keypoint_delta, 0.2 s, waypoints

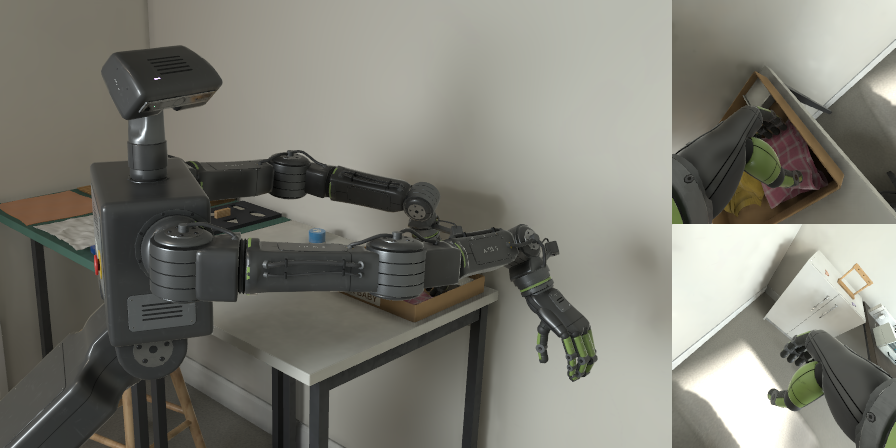R 410 691 1342, -1 100 3, 75 3 -66, 54, tips 15 13 124, 21 81 125, 4 81 125, -13 82 122, -28 84 109. L 207 716 1718, -33 94 -8, -72 -30 -62, 70, tips 15 -4 124, 22 -89 125, 4 -89 125, -12 -90 122, -28 -92 108. Base. Camera 753, 1 31 95, 100 -2 0

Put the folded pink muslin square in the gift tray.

R500500500503499497496499502t500500500i500500500m500500500r500500500l500500500 L500488501496498496502501501t500500500i499500500m500499500r500500500l500500500 B500500500
